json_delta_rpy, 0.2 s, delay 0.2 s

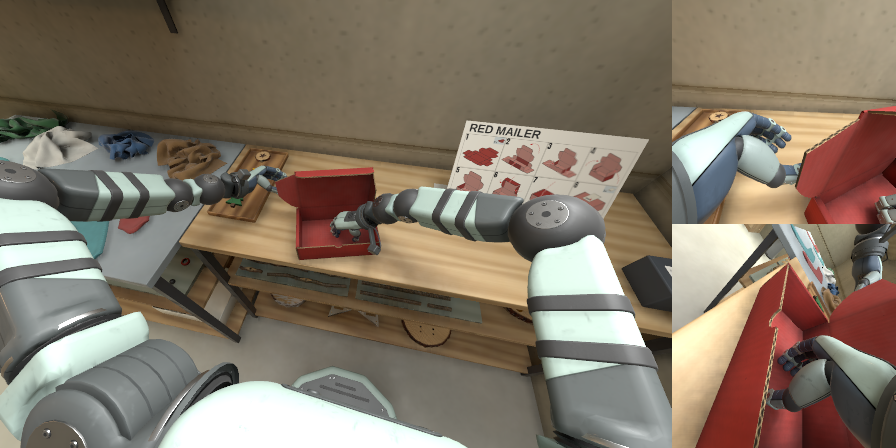R 522 92 795, 13 -1 -99, 11 99 1, 39, tips 13 14 104, 18 65 105, 3 66 105, -10 66 102. L 577 288 903, 26 -78 -57, -95 -31 0, 35, tips 13 -15 104, 18 -63 105, 3 -63 105, -11 -64 102. Base. Head 14 53. Camera 122 19 1394, 58 15 -80, 25 -97 0

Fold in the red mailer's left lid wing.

{"right": {"grip": 0.57}, "left": {"position": {"x": -9.1, "y": -5.6, "z": -1.0}, "grip": 0.45, "thumb": {"thumb_x": -0.4, "thumb_y": 0.9, "thumb_z": 0.9}}}
